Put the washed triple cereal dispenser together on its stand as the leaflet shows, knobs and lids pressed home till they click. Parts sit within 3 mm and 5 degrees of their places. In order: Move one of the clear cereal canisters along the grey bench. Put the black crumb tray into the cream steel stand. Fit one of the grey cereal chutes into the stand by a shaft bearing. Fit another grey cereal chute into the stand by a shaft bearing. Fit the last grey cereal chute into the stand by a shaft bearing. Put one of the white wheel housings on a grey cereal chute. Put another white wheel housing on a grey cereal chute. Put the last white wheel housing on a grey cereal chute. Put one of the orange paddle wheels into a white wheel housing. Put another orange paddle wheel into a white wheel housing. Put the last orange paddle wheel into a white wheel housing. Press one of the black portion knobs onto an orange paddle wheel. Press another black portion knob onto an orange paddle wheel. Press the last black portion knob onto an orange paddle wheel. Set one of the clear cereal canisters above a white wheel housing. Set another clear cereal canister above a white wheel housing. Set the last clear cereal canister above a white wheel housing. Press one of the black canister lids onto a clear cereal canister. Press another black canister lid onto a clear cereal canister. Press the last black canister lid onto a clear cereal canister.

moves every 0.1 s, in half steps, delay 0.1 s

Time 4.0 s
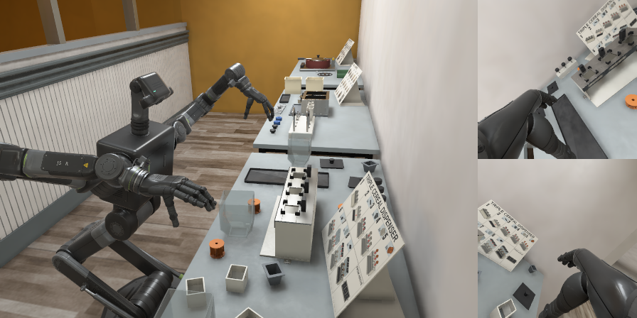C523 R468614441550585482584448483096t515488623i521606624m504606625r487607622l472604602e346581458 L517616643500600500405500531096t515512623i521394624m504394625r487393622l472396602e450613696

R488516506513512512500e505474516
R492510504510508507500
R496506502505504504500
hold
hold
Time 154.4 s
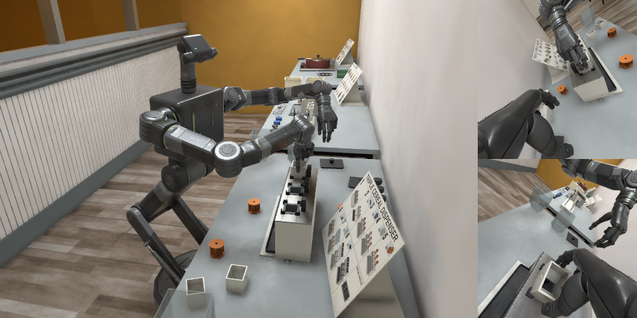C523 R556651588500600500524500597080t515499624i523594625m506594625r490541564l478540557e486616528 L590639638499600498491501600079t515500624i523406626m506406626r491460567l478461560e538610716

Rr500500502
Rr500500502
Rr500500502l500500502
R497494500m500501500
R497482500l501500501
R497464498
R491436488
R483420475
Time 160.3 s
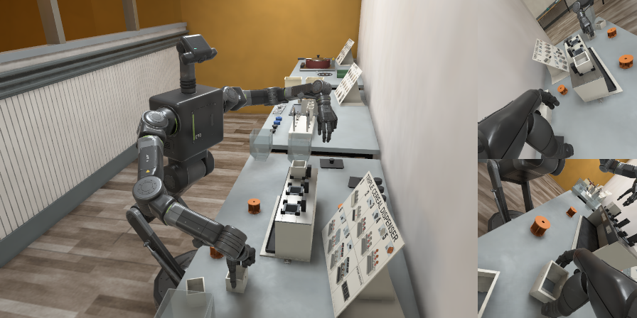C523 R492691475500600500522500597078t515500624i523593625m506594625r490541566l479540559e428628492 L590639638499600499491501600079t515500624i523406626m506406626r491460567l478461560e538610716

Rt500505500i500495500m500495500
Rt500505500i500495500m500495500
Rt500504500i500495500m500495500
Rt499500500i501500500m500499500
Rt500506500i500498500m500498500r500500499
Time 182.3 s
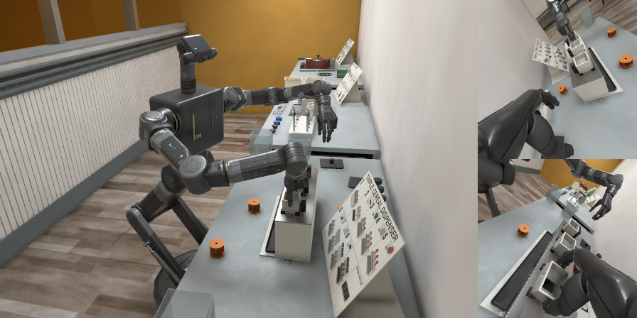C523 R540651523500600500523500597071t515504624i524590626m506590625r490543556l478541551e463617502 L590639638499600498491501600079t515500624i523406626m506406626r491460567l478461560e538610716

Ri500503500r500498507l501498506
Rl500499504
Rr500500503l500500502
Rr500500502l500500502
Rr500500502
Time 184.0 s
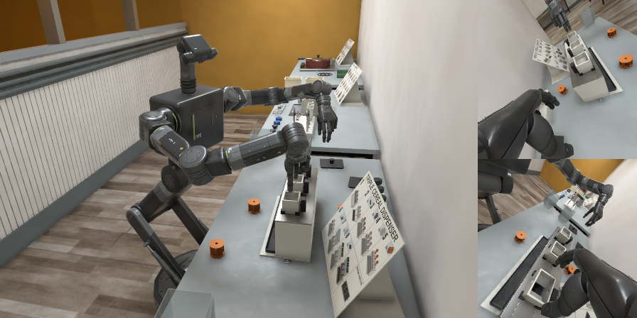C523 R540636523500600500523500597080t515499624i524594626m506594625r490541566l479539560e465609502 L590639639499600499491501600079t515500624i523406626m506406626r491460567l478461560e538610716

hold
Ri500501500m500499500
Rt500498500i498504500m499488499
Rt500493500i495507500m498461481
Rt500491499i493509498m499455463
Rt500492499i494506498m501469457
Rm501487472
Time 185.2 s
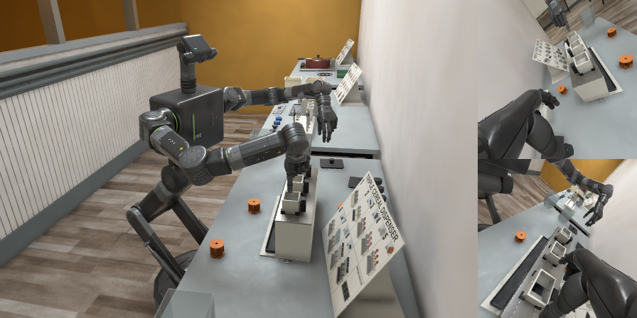C523 R540636523500600500523500597070t515488623i516602625m506543574r490541566l479539560e465609502 L590639638499600498491501600079t515500624i523406626m506406626r491460567l478461560e538610716

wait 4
R484504498500500503500t500506501i499498500
R468512499502498507500t500511501i499493500
R442526497502498514500t500515501i500489500
R421536499503498520500t500513500
R407542498505498524500t500512500i500491500
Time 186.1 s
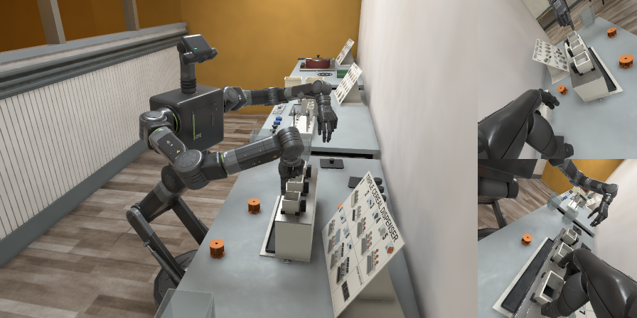C523 R532640523493600501522501598051t515501624i515592626m506543574r490541566l479539560e461611500 L590639638499600498491501600079t515500624i523406626m506406626r491460567l478461560e538610716

R402546498507498525500t500513500i500488500
R405548497507496528500t500506500i500488500e444526481
R406552496506496529500t500504500i500496500e447522484
R409556492506496532500t500502500i500496500
R414560489508496533500t500503500
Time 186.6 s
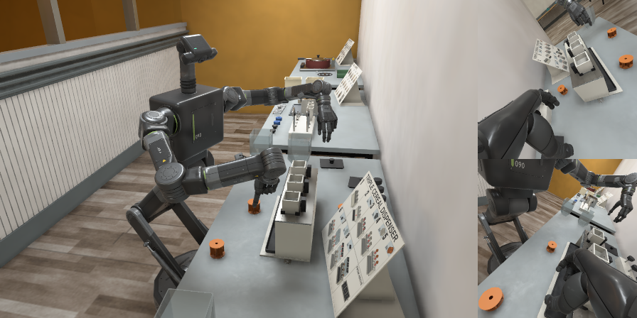C523 R507652522470595505519501598032t515514624i515579626m506543574r490541566l479539560e447619494 L590639638499600498491501600079t515500624i523406626m506406626r491460567l478461560e538610716

R423566483508496536500t500503500e474512495
R435570477507496538500t501509499i501490498m500500499r500500499l500500499e490498497
R452570474506496536500t500501500i500500499m500500499r500499500l500499500e513494502
R463572473507496535500i500502500m500501500l501500500e530504510
R475578474506496532500i499505501m500500501e540518520
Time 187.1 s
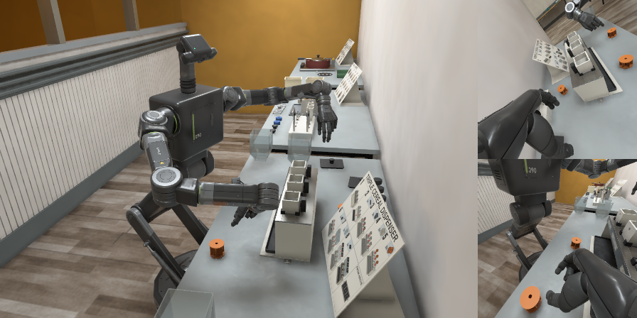C523 R490669517442581509515500599024t515519624i516573624m506543574r490540566l479539559e442621493 L590639638499600499491501600079t515500624i523406626m506406626r491460567l478461560e538610716

R480584480504496525500t500499500e541532528
R487570488502498514500
R492546494
R496522499
hold
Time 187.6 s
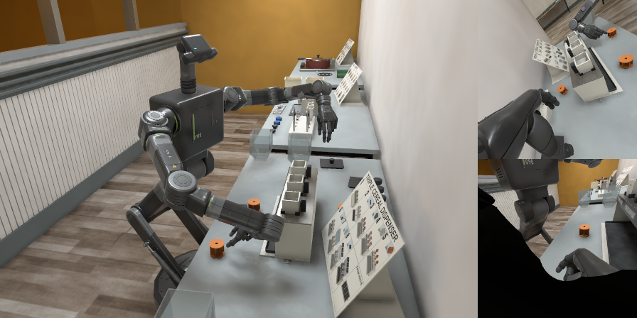C523 R486686513430570510514500599027t515518624i515576625m506543575r490540566l479539560e450627499 L590639638499600498491501600079t515500624i523406626m506406626r491460567l478461560e538610716

hold
hold
hold
R497506498500498500500
R492514497
R483522500
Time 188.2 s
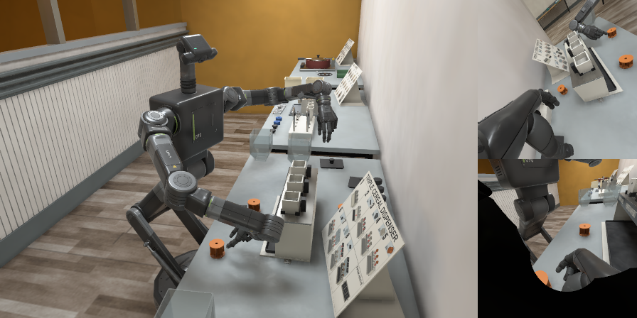C523 R486686513430571510514500599027t515518624i515576625m506543575r490540566l479539560e450628499 L590639638499600499491501600079t515500624i523406626m506406626r491460567l478461560e538610716

R476526502
R470528503
R470528503
R473522503
R480514503
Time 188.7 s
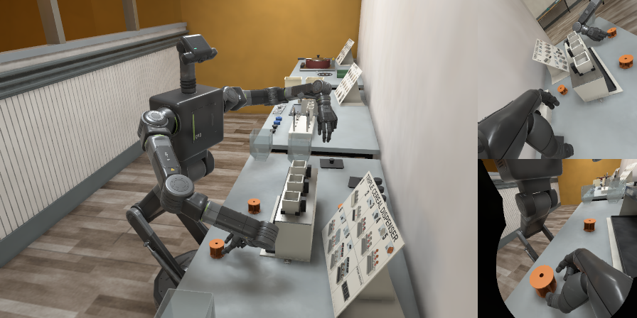C523 R481693513430571509513500599027t515518624i515576625m506543575r490540566l479539560e446631499 L590639638499600498491501600079t515500624i523406626m506406626r491460567l478461560e538610716

R489508502
hold
hold
R498498499
hold
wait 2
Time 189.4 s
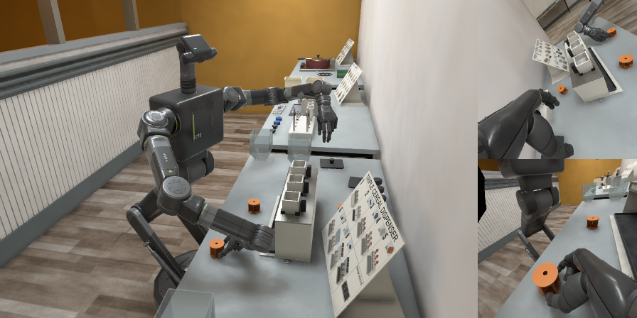C523 R478696514430571509513500599027t515518624i515576625m506543575r490540566l479539560e444632498 L590639638499600498491501600079t515500624i523406626m506406626r491460567l478461560e538610716

Rt500505500i500495500
hold
Rt500505500i500495500
Rt500504500i500495500
Rt500504500i500495500
Rt500504500i500495500
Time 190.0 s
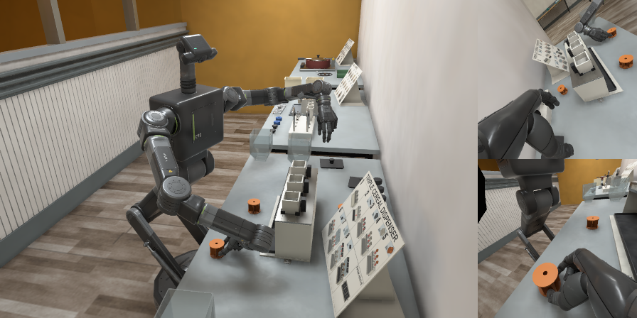C523 R478696514430571509513500599018t515524624i515570625m506543575r490540566l479539560e444632498 L590639638499600498491501600079t515500624i523406626m506406626r491460567l478461560e538610716

Rt500504500i500495500
Rt499504500i500495500
Rt499504500i500494500
Rt500502500i500499500
Rt501504499i501495499m500500499r500501499l500500499
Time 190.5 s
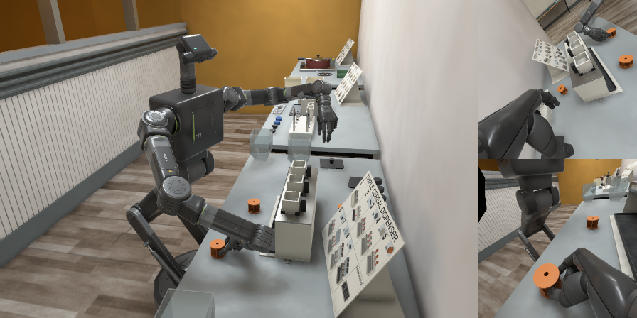C523 R478696514430571509513500599009t515529624i515562626m506543575r490540566l479539560e444632498 L590639638499600498491501600079t515500624i523406626m506406626r491460567l478461560e538610716

Rt501505499i501495499m500500497r500500497l500500498
Rl500500497
Rm500500497r500500497
Ri500496499m500500497l500500498
Rt500504499m500500497r500501498l500501498
hold
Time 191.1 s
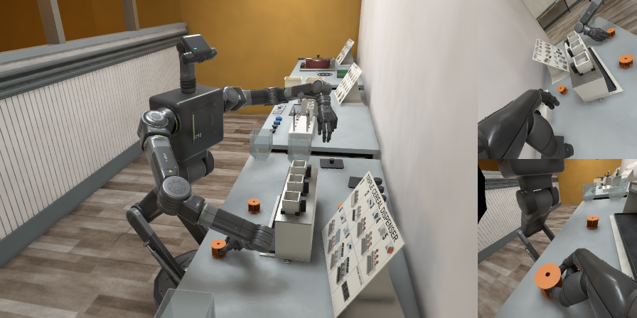C523 R478696514430571509513500599005t515531624i516559625m506544570r490540562l479539556e444632498 L590639638499600498491501600079t515500624i523406626m506406626r491460567l478461560e538610716

R497496500r499501498
R497482500
R499462502498500499500
R502430507498500496500e478462476
R507406518499500492500t500505499i501495499m500500498e470452470
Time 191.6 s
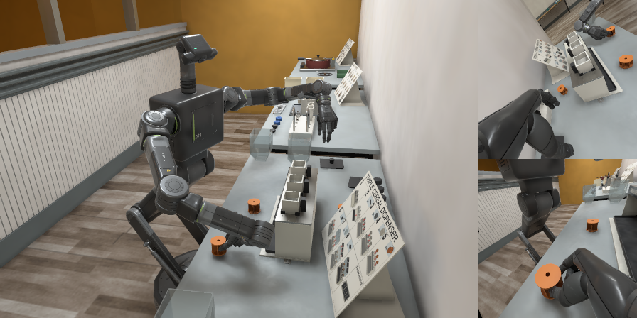C523 R479691514430571509513500599005t515532624i516560625m506544569r490541560l479540555e443631497 L590639638499600499491501600079t515500624i523406626m506406626r491460567l478461560e538610716

R516394536497502480500r500501499l500500499e464450471
R522400554496502472500t501506499i501494498e465458477
R527404565494502468500i501493498m500501498r500501498l500500499
R529408569495502466500t501508498r500501498l500501498
R529406569493504465500i501492498m500501498r500501498
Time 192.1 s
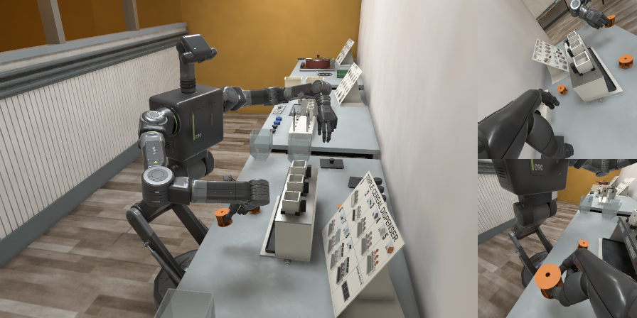C523 R485666526447584506514502599005t515532624i516559625m507544566r490542559l478540554e435619491 L590639638499600499491501600079t515500624i523406626m506406626r491460567l478461560e538610716

R529406569494504464500t501509497i501491497m500500498r500501498l500501498
R531408570494504464500t501509498m500500498e503462492
R533412569496502465500t501508498m500500498r500500498
R539418571494502464500
R547424572494502461500
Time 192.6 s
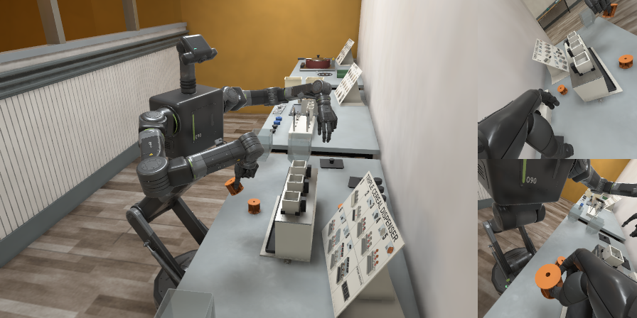C523 R494644544476597502517503599004t515532624i516559625m507545563r490543556l478542551e435610489 L590639638499600499491501600079t515500624i523406626m506406626r491460567l478461560e538611716

R555436570494502461500
R561446569494504461500
R569458568492504460500e554474518
R576468566492502460500e559478521
R583482563492502460500e561486525
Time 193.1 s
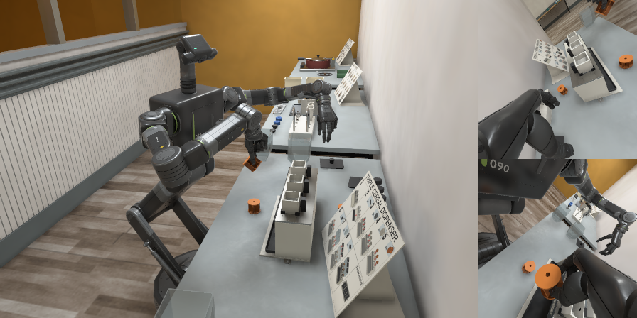C523 R514629563513599494520503598004t515532624i516559625m507545563r490543556l478542551e450603493 L590639639499600499491501600079t515500624i523406626m506406626r491460567l478461560e538610716

R589492561494502458500e562496531
R593496559494502458500
R593500559492502460500
R593504559492504460500
R593506559492504460500
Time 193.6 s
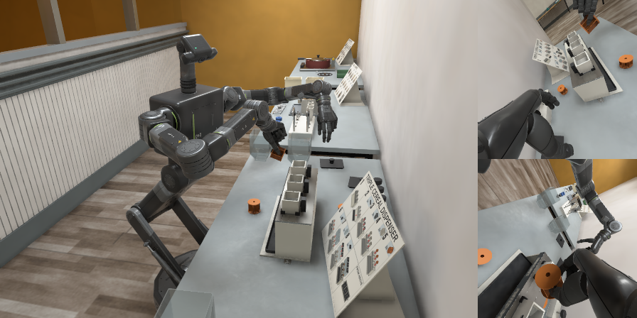C523 R536628577543590489522502597004t515532624i516559625m507545563r490543556l478542551e463602500 L590639638499600499491501600079t515500624i523406626m506406626r491460567l478461560e538610716

R585518553493502462500
R576532546495502466500
R545542526495502479500
R518540509
R501526498498500496500
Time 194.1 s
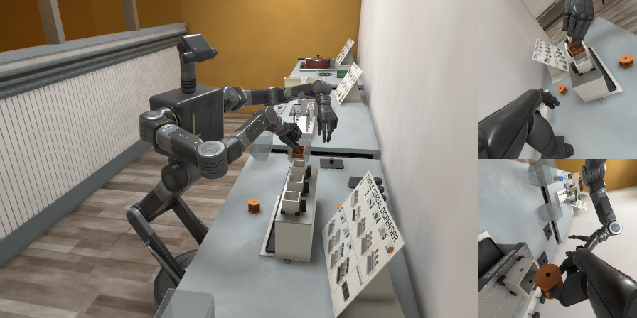C523 R555634589563576484524500597004t515532624i516559625m507545563r490543556l478542551e475608510 L590639639499600499491501600079t515500624i523406626m506406626r491460567l478461560e538610716

hold
hold
hold
hold
R498500499501500498500
R497500498501500496500
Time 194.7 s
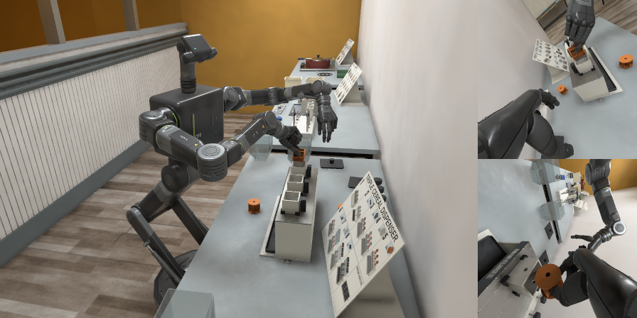C523 R555637589564575484524500597004t515532624i516559625m507545563r490543556l478542551e475610511 L590639639499600498491501600079t515500624i523406626m506406626r491460567l478461560e538610716

R496502499502498494500
R496502499500498493500
R497504500500498493500
R498504499
R498508499
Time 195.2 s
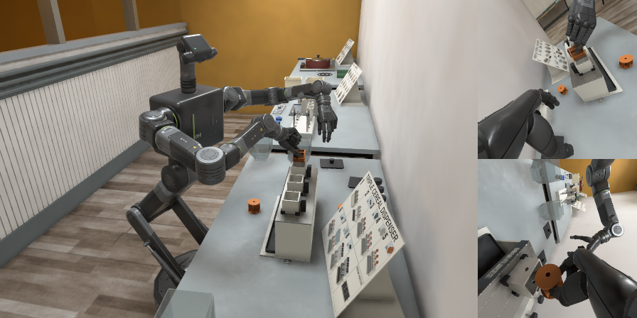C523 R555638589568571485523498597004t515532624i516559625m507545563r490543556l478542551e473613510 L590639638499600498491501600079t515500624i523406626m506406626r491460567l478461560e538610716

R497514498501500498500
R496524499
R496530499
R497532500
R498532499
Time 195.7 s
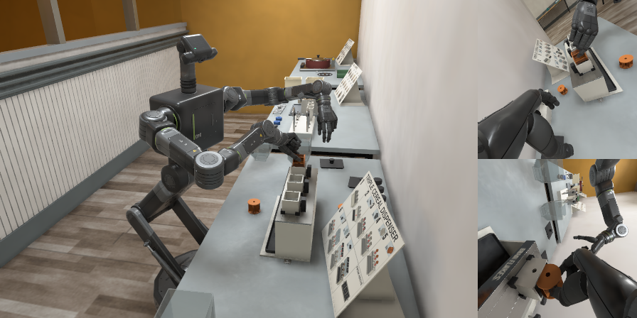C523 R555644588569571486523498597004t515532624i516559625m507545563r490543556l478542551e472618510 L590639638499600498491501600079t515500624i523406626m506406626r491460567l478461560e538610716

R497528500
R498520499
R497510500e502500501
hold
hold
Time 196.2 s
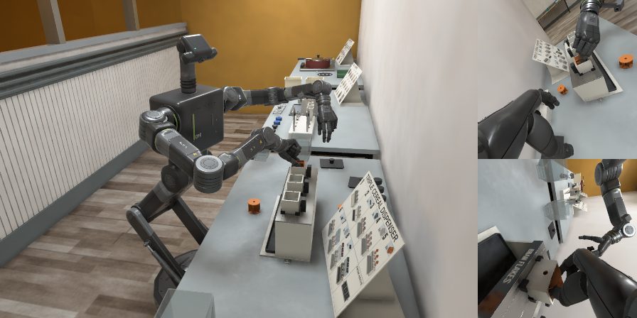C523 R555649589569571485523498597004t515532624i516559625m507545563r490543556l478542551e471620510 L590639638499600498491501600079t515500624i523406626m506406626r491460567l478461560e538610716

R497498498
hold
hold
R497498500
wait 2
Rt501504499i501496499
R497496500t500499500i500499500
R497494500i500501500
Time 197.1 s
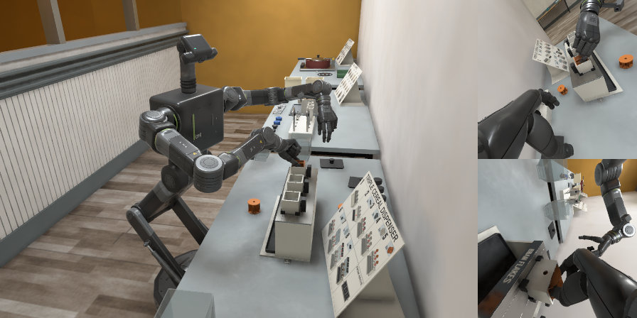C523 R555649589569571486523498597004t515532624i516559625m507545563r490543556l478542551e471620510 L590639639499600498491501600079t515500624i523406626m506406626r491460567l478461560e538610716

R497492500t500498500i500502500
R497492500t500498500i500502500
R498492499t500497500i499503500
R498492499t500493500i499509500m500498503r500500503l501498502
R498492499m500497505r500499504l500499503
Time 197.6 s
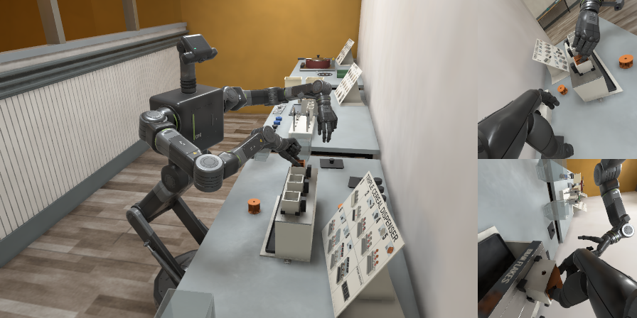C523 R555648589569571486523498597009t515529624i516562626m507545563r490543556l478542551e471619510 L590639639499600498491501600079t515500624i523406626m506406626r491460567l478461560e538610716

Rm500499507r500498507l501498506
Rt500498500
Rm500500503r500500503l500500502
Rm500500502r500500502l500500502
Rm500500502r500500502
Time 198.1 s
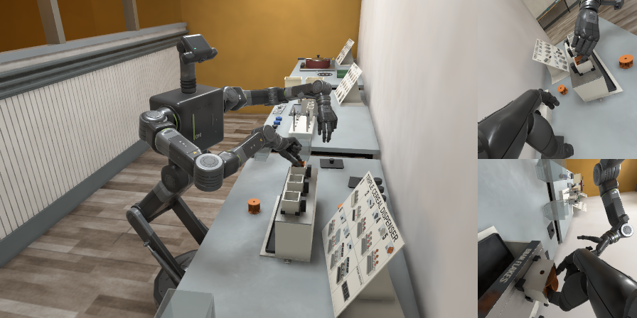C523 R555647589569571486523498597018t515523624i515570626m507543571r490541564l478539558e471619510 L590639639499600498491501600079t515500624i523406626m506406626r491460567l478461560e538610716

Rm500500502
Rm500500502r500500502l501500501
hold
Rm499501502
R496490499t500494500i500505499
R496476499t500490500i500507500
R498460499t500492500
R498446499t500497500
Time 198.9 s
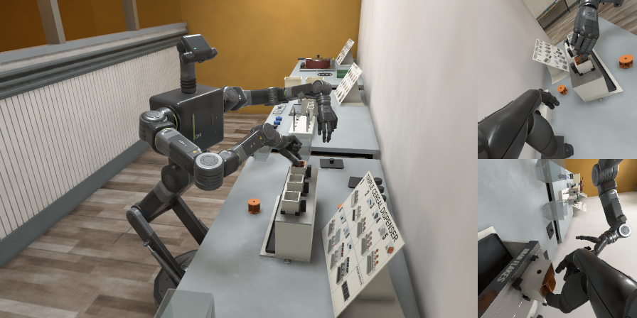C523 R555645589569571486523498597028t515516624i515576625m506543574r490541566l479539559e472618510 L590639638499600498491501600079t515500624i523406626m506406626r491460567l478461560e538610716

R496440499t500501500i500501500
R493438500502502501500
R481452499507504508500
R465476497514510515500
R453502493519514521500
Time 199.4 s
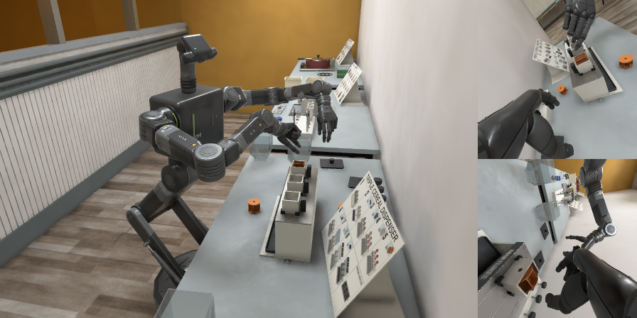C523 R553632588566574486525496597029t515516624i515577626m506543574r490541566l479539559e473610509 L590639639499600498491501600079t515500624i523406626m506406626r491460567l478461560e538610716

R446522492522516524500
R443530493524516525500
R443534493524518525500
R443534493524518528500
R445532494524518528500
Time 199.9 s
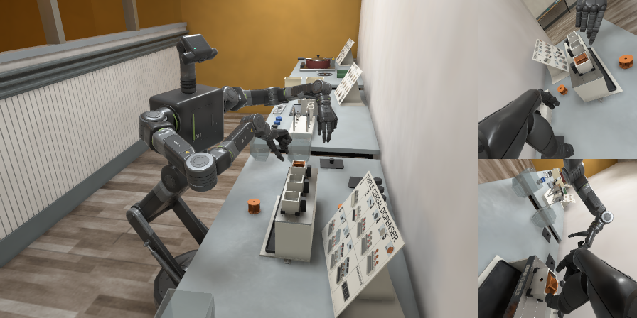C523 R537640587545589495543483589029t515516624i515577626m506543574r490541566l479539559e464617504 L590639638499600498491501600079t515500624i523406626m506406626r491460567l478461560e538610716

R449532492523516527500
R450534490524516525500
R454534488524516525500
R457534488524518525500
R462534487523518527500
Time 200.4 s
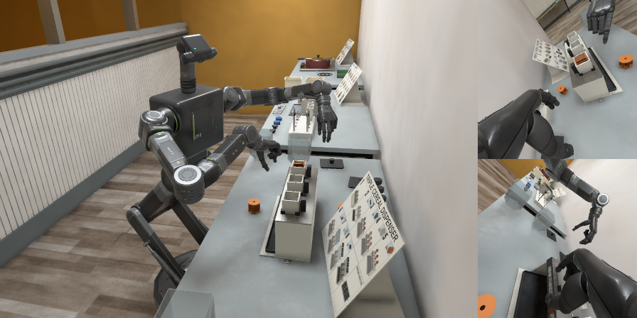C523 R526648585526596508558478578029t515516624i515577626m506543574r490541566l479539559e456624501 L590639638499600498491501600079t515500624i523406626m506406626r491460567l478461560e538610716

R466536485524518528500
R470536483525516526500
R473536483525516526500
R477536481524518525500
R481536481523518527500e465514494
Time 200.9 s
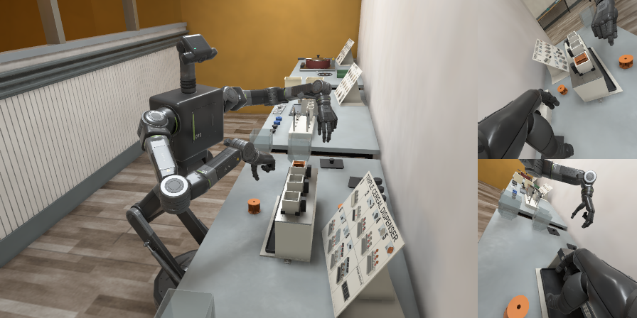C523 R517658582505596527574478563029t515516624i515577626m506543574r490541566l479539559e445631498 L590639638499600498491501600079t515500624i523406626m506406626r491460567l478461560e538610716

R487538481523516527500
R490538480524516525500
R491538478524518525500
R492536477524518525500
R492538477524516525500
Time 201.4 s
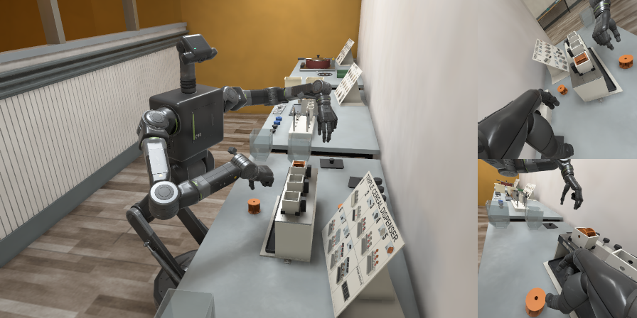C523 R514667578489588546587486547029t515516624i515577626m506543574r490541566l479539559e436636498 L590639639499600498491501600079t515500624i523406626m506406626r491460567l478461560e538610716

R492540477524516525500
R494550478524516525500
R494564478522516524500
R495566484516512519500
R496554492509508512500
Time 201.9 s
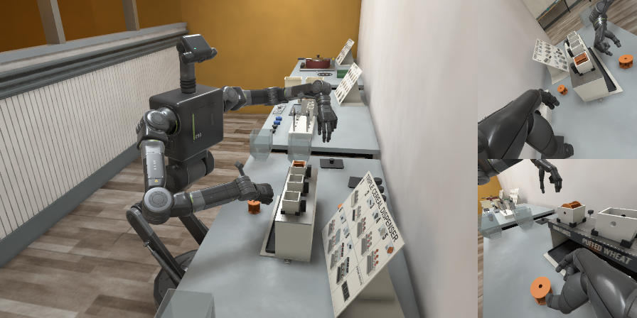C523 R513680573479573565595498532029t515516624i515577626m506543574r490541566l479539559e430642500 L590639639499600498491501600079t515500624i523406626m506406626r491460567l478461560e538610716

R497532498
R498514499
hold
hold
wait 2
R496506502t500503500i500497500
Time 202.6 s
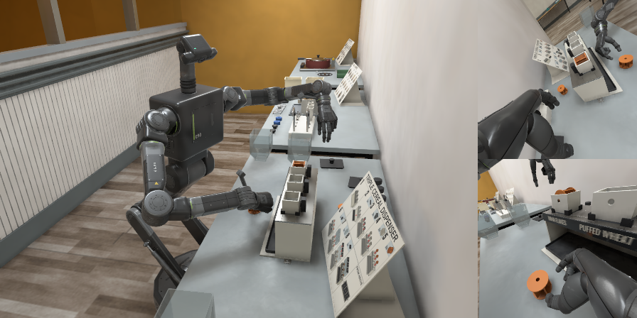C523 R512686573478571567595500530029t515516624i515577626m506543574r490541566l479539559e428645502 L590639639499600498491501600079t515500624i523406626m506406626r491460567l478461560e538610716

R495514506501498498500t501509499i501491499m500500498r500500498l500500499
R494522515t500501500i500499500m501500500r500499500l500500501
R493526522l500500501
R491530526m500500501r500500501l500500501
R491528526e504510508
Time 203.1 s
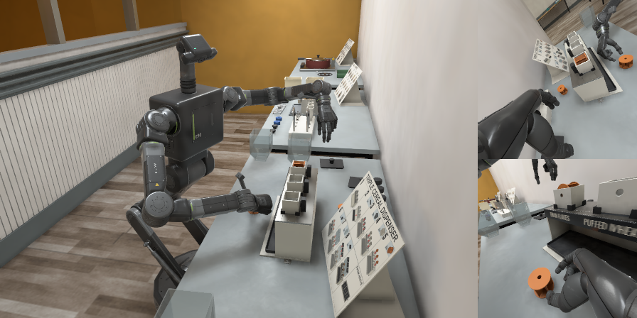C523 R512690575478571567595500531025t515519624i515574626m507543574r490540566l479539560e428648504 L590639639499600498491501600079t515500624i523406626m506406626r491460567l478461560e538610716

R492522521
R494514515
R494508508
hold
hold
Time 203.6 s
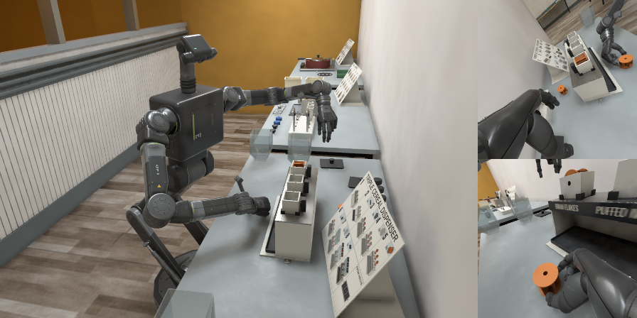C523 R510696580478571567595500531027t515518624i515576626m506543574r490540566l479539560e429650505 L590639639499600498491501600079t515500624i523406626m506406626r491460567l478461560e538610716

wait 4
R501498498
hold
hold
hold
Rt500506500i500494500
hold
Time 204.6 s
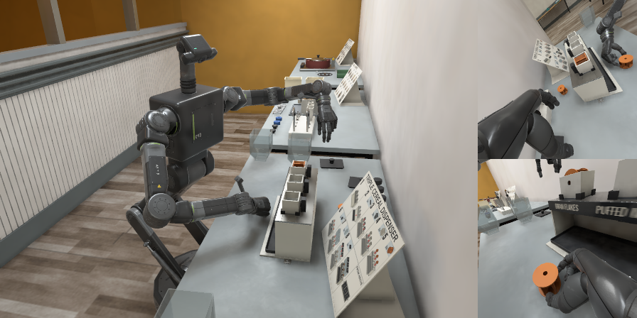C523 R510696580478571567595500531025t515519624i515575626m506543574r490540566l479539560e429650505 L590639639499600498491501600079t515500624i523406626m506406626r491460567l478461560e538610716

Ri500494500
Rt500504500i500494500
Rt500504500i500494500
Rt500504500i500494500
Rt500504500i500494500
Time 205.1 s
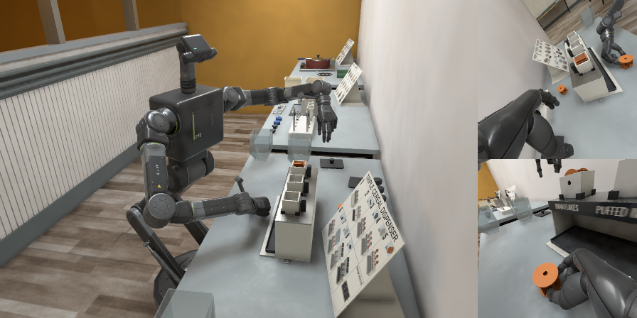C523 R510696580478571567595500531014t515526624i516566626m506543574r490540566l479539560e429650505 L590639639499600498491501600079t515500624i523406626m506406626r491460567l478461560e538610716

Rt500504500i500494500
Rt500505500i501493500
Rt500505500i501493500
Rt500505500i501493500
Rt500503499i500495498l500500499
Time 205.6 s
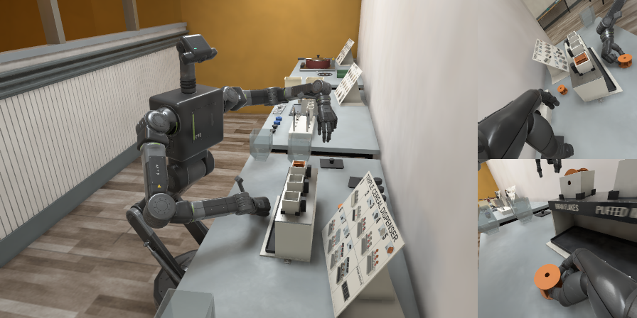C523 R510696580478571567595500531006t515530625i516559627m506543574r490540566l479539560e429650505 L590639639499600498491501600079t515500624i523406626m506406626r491460567l478461560e538610716

Rt500508497i501490496m500500497r500500497l500500498
Rt501511497l501500497
Rt501511497i502490497m500500497r500500497
Rm500500497r500500497l501501497
Rm500500497r500500497
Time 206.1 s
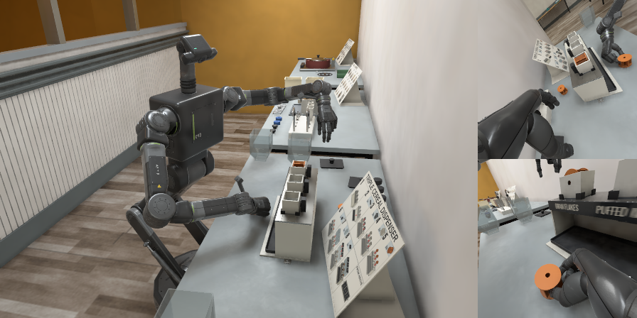C523 R510696580478571567595500531004t515531624i516557626m506544571r490540563l479539557e429650505 L590639639499600498491501600079t515500624i523406626m506406626r491460567l478461560e538610716

hold
Rm500500497r500500497l500500498
R498496499
R497482500m500500497r500501497l500500498
R498460499
R502428494496498495500t502509498m500500497l500501498
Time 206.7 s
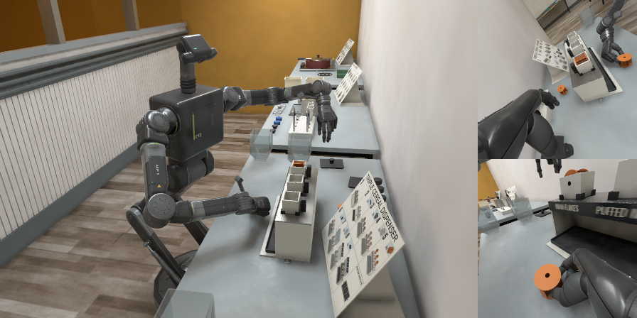C523 R510695580478571567595500531004t515531624i517557626m506544566r490540559l479540553e429650505 L590639639499600498491501600079t515500624i523406626m506406626r491460567l478461560e538610716

R506404485492494491500m500501498r499501498
R512396474486488485500
R517398463478484479500
R518406459476482475500m500501499r500502499l500501499
R519406457476482472500
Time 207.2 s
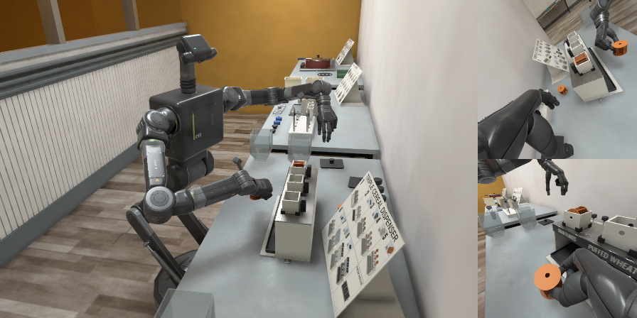C523 R513673575482579559592493538004t515531624i517557626m506545564r490542556l478541551e432640499 L590639639499600498491501600079t515500624i523406626m506406626r491460567l478461560e538610716

R518412459476482475500e519446477
R518412456475482474500e518444479
R518414456475482474500e517448483
R518416456476482472500e515454486
R518426459475482474500e516458489
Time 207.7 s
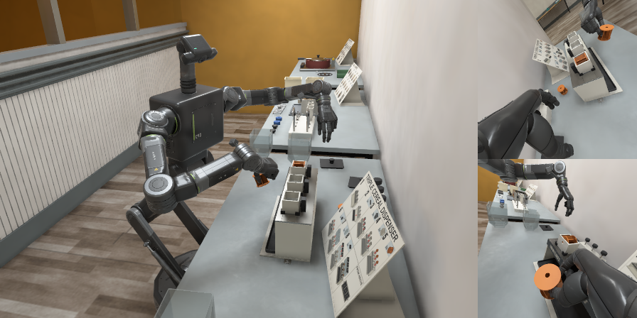C523 R519649563496593535581482556005t515531624i517557626m506546563r490543555l478542550e437624492 L590639638499600498491501600079t515500624i523406626m506406626r491460567l478461560e538610716

R518432459475480474500e512462491
R518442459475482474500
R516450457476482475500
R515458456475482474500
R516464457476482472500
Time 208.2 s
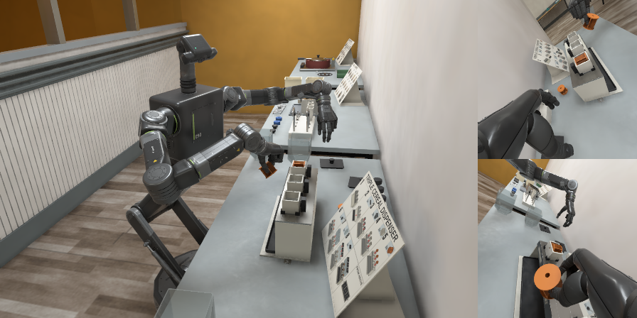C523 R524635552513598517567479571005t515531624i517557626m506546563r490543555l478542550e439617491 L590639639499600498491501600079t515500624i523406626m506406626r491460567l478461560e538610716

R518472456476482472500
R518478456475482474500
R515488456475482474500
R515492456475482474500
R516498455476482472500
